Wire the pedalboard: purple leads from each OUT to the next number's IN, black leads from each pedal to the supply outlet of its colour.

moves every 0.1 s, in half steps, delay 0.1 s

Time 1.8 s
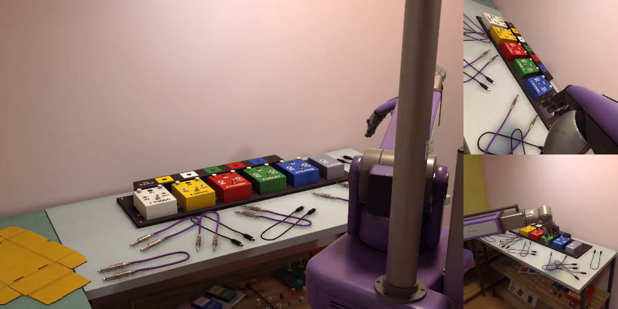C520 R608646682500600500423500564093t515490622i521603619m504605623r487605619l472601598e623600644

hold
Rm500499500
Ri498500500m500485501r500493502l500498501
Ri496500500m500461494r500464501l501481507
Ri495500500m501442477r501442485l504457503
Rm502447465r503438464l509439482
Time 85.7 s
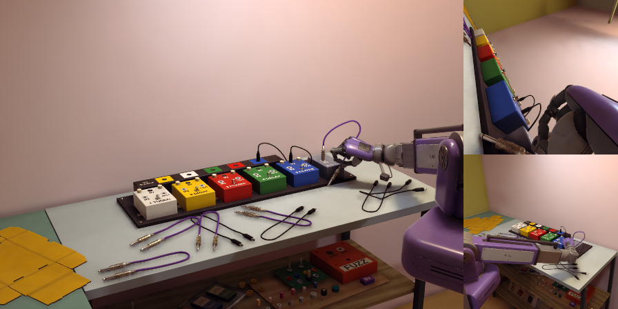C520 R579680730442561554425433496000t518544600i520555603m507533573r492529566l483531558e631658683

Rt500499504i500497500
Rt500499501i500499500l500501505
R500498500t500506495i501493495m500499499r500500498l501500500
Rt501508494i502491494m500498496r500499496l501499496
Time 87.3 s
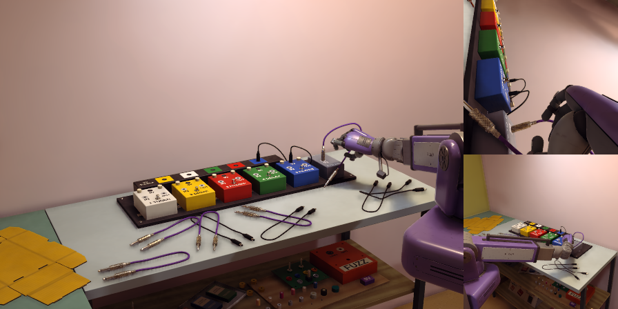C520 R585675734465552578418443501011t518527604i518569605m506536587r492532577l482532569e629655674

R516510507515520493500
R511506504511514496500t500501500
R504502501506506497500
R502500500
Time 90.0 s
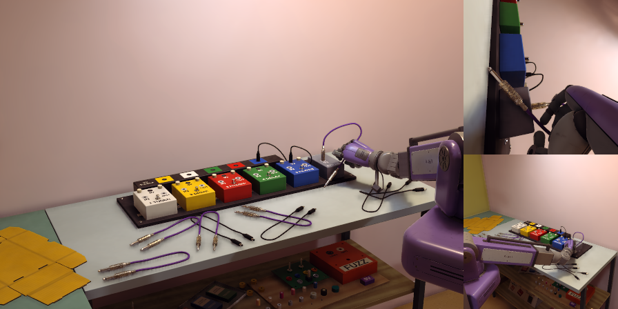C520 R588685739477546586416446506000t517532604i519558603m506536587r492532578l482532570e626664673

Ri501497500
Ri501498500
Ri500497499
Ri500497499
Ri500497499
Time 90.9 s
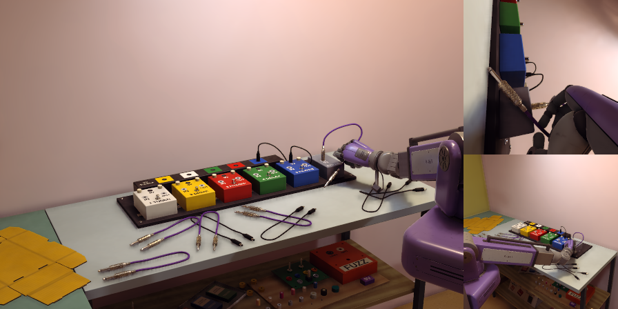C520 R588685739477546586416446506000t517532604i520552602m506536587r492532578l482532570e626664673

Rt500504499i500499500m500500499r500499499l500500499
Rt500501500i500499500m500501500r499500500l500500501
Rt500504500i500498500
Rt500505500m500500501
hold
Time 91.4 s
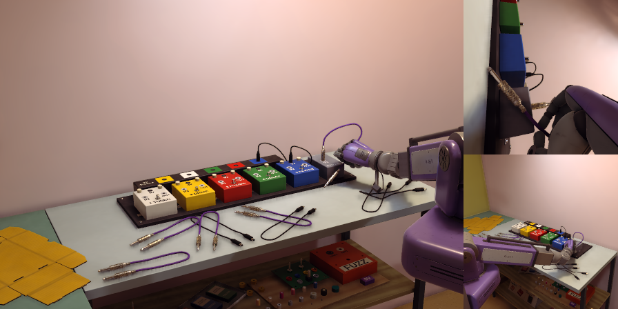C520 R588685739477546586416446506000t517534604i520551602m506537586r491532578l482532570e626664673

Rt501502499i501497498m500499500
Rt501504496i501494495m500499497r501499496l501500498
R502494498t502507495i502492493m500498496l502499496
R503480491t502512492i503487490m500498496
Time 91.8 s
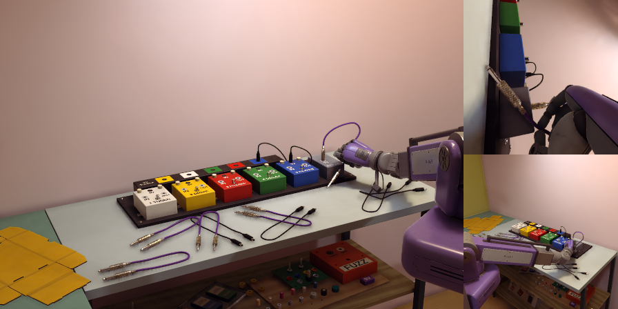C520 R588685739477546586416446506000t517537605i520552603m506536586r491531577l482532569e626664673

R505464483502500498500t503517488i504483486m500498496r500499496l502499496
R510450476505498493500i504483486m500498496r500499496l502499496
R513440471506496489500m500498496r500499496
R515434469506496487500m500499496r500499496l501500496
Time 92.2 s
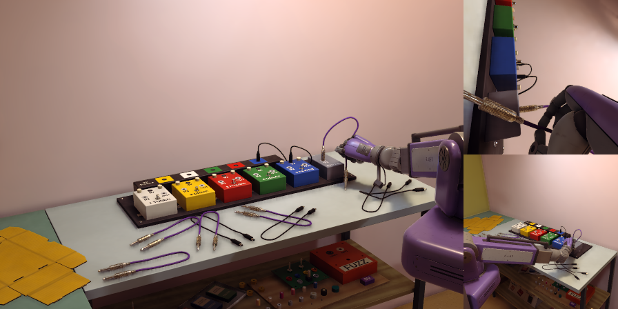C520 R589679736478545586415448505000t518537604i520552603m506534581r492530573l483530565e627659670

R512434467507496484500m500499496r500499496
R511432468507496484500m500499496r500499496l500500497
R505432473509494484500m500499496r500499496l500500498
R493434483509494484500m500499496r500499496l500500498
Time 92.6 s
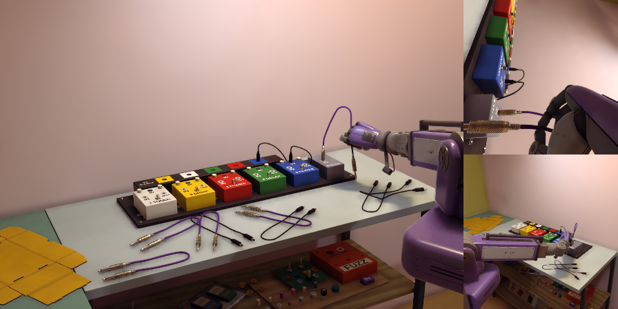C520 R592665730480543588410457500000t518538604i520552603m507532577r492529569l484530560e629646664

R476436490509492482500m500500496r500500496
R458448491507488482500r500500496l500501498
R443460488505486483500m500501498
R436474483505484485500m500501498r500500497
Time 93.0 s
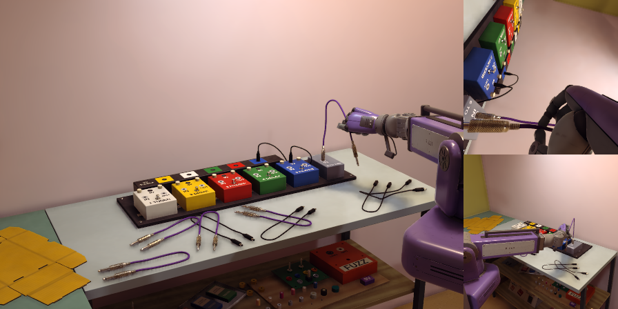C520 R586652727479541589405470491000t518538604i520552603m507532572r492529565l483531557e625632662

R432482482503484485500
R429490490503484483500
R432494506503486483500
R437498523503488483500
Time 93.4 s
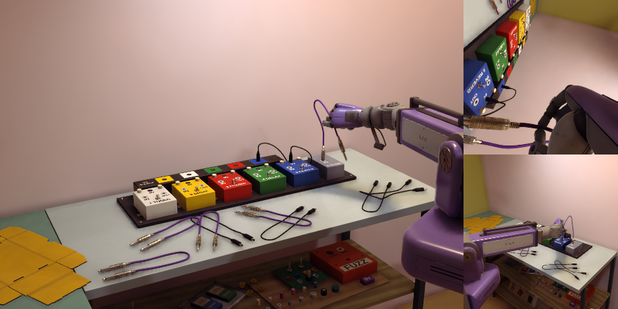C520 R572649725475541588404482481000t518538604i520552603m507533570r492529564l483531556e615628664

R442498539501490484500
R448500550501492484500
R452502551501494484500
R461500545501496486500
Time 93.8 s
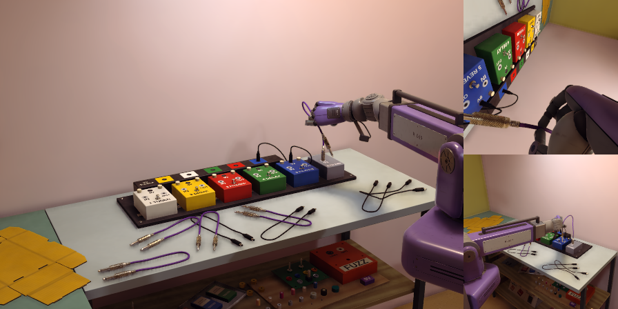C520 R560649733474543586404493474000t518538604i520552603m507533570r492529564l483531556e605625675

R469498534502496489500
R483498519
hold
hold
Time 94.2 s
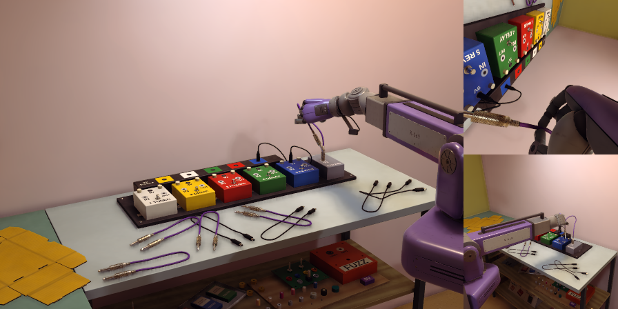C520 R555650739475544586404500472000t518538604i520552603m507533570r492529564l483531556e601623681

hold
hold
hold
hold
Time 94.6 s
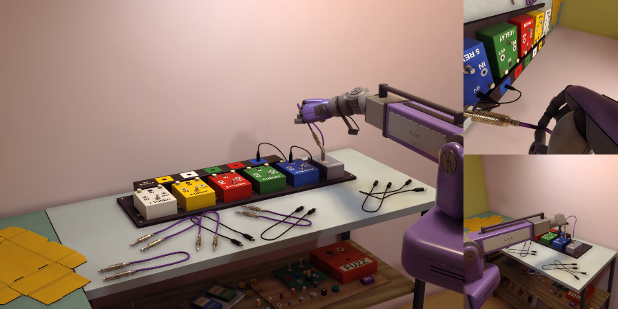C520 R555650739475544586404499472000t518538604i520552603m507533570r492529564l483531556e601623681

R492506503503500504500
R485512507503500508500
R479516510504500509500
R479514510504500511500
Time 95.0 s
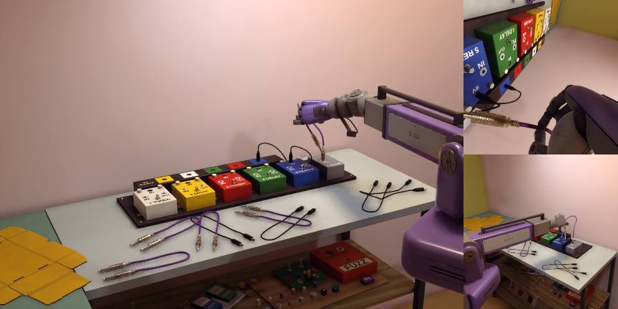C520 R553651740474542587404498472000t518538604i520552603m507533570r492529564l483531556e600626681

R479516510506500511500
R479516510506500511500
R479514510506500511500
R479514510504500511500
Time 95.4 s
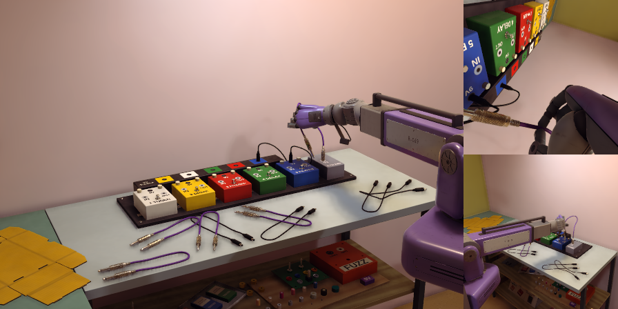C520 R548655742471536588404490472000t518538604i520552603m507533570r492529564l483531556e597633684

R479514510504500509500
R481514507504500509500
R489510504
R496502503503500504500
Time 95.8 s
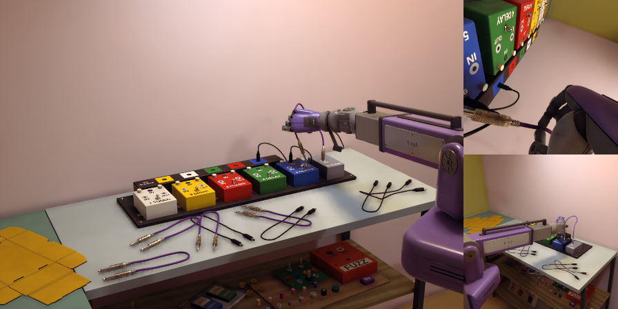C520 R544657744469533589405485472000t518538604i520552603m507533570r492529564l483531556e595638685

hold
hold
hold
hold
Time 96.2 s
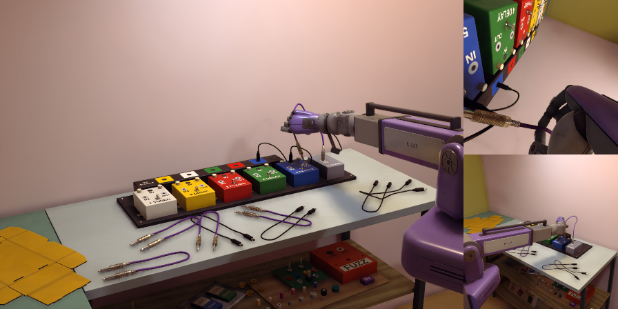C520 R544658745468531590405484472000t518538604i520552603m507533570r492529564l483531556e594639685

hold
hold
R502502500
R502506502
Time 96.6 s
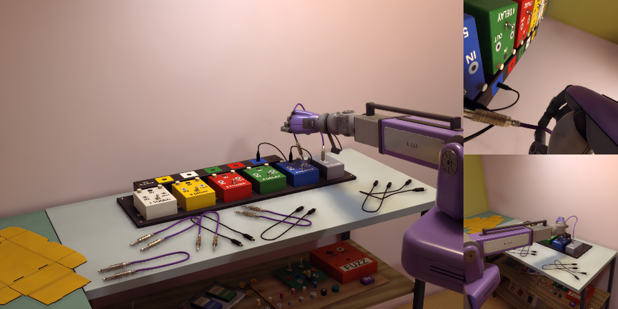C520 R544658745468531590405484472000t518538604i520552603m507533570r492529564l483531556e594639685

R503510504
R502510502
R504508499
R504508497
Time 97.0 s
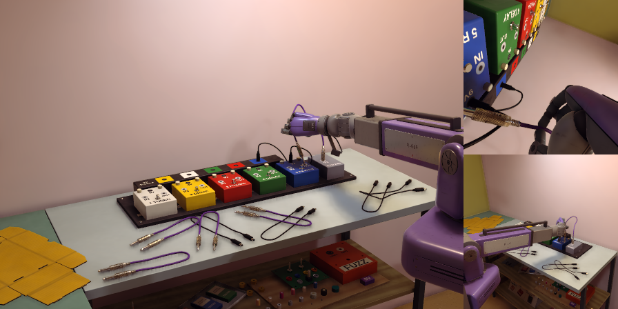C520 R544660745468531590405484472000t518538604i520552603m507533570r492529564l483531556e595641686

hold
hold
hold
R511500494
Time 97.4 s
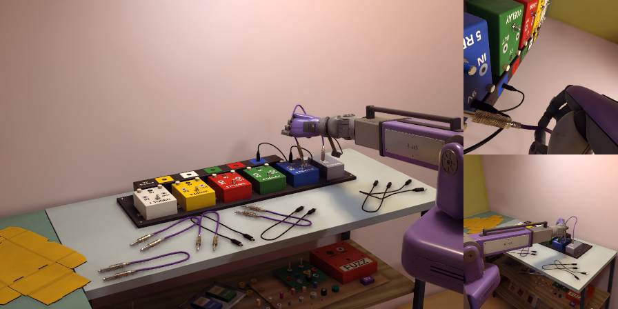C520 R544661745468531590405484472000t518538604i520552603m507533570r492529564l483531556e595642686

R522500486
R527502483
R525502483
R528504485
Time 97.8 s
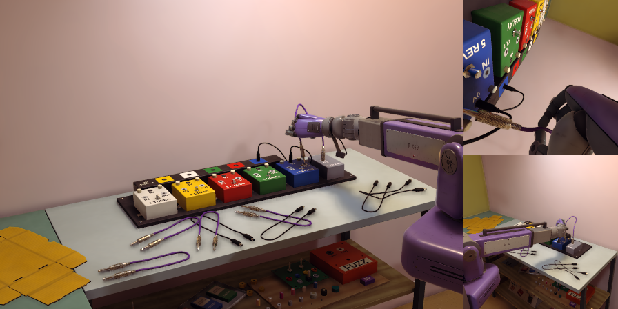C520 R548660742468531589405484472000t517538604i520552603m507533570r492529564l483531556e598641683

R528506485
R519506493
hold
hold
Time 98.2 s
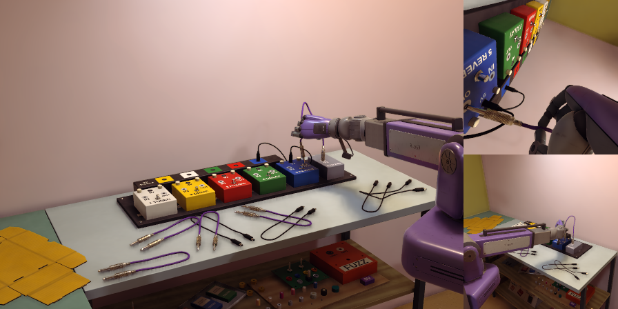C520 R552661740468531589405484472000t517538604i520552603m507533570r492529564l483531556e601641681

hold
R502504500
R509504492
R516506487
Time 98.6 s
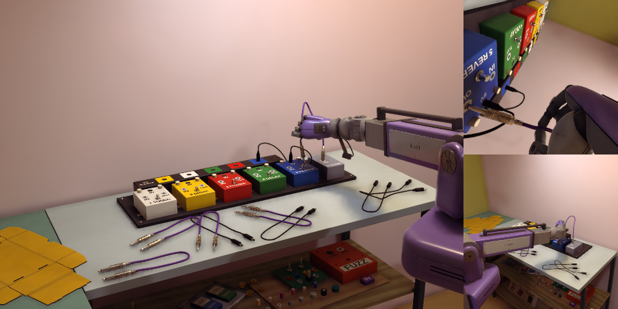C520 R552661740468531590405484472000t517538604i520552603m507533570r492529564l483531556e602641681

R522506484
R522506484
R522506484
R519504482
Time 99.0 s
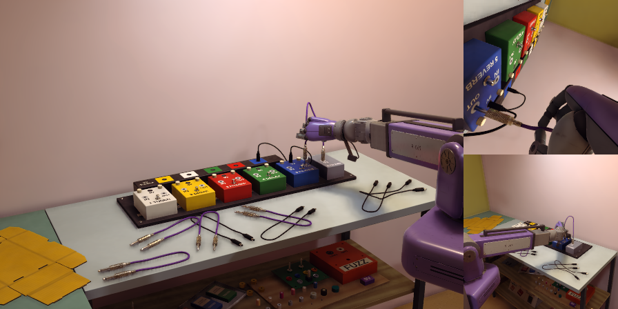C520 R556662737468531590405484472000t518538604i520552603m507533570r492529564l483531556e605642678

R512502488
Ri504483485
hold
hold
R494498501
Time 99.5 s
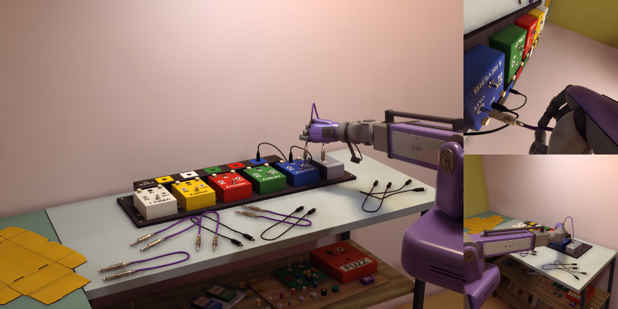C520 R558662735468531590405484472000t517538604i520552603m507533570r492529564l483531556e607643676

R487498504
R481498507
R479498510
R487500508
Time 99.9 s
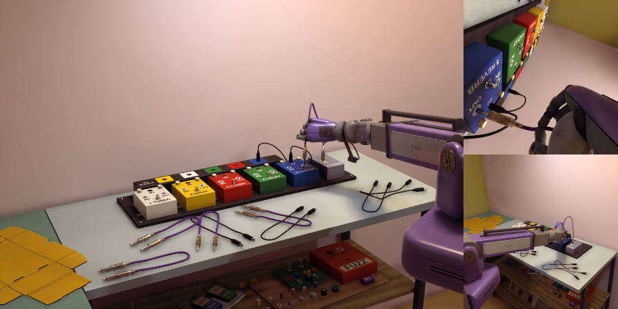C520 R555662736468531590405484472000t518538604i520552603m507533570r492529564l483531556e605642677

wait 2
Rt502516489i504483486
Rt501510494i502490491m500500503r499500502l501500503
Rt500499498i499504499m500500508r499501506l500500505
Rt500491500i498514502m500502510r499502513l499501512
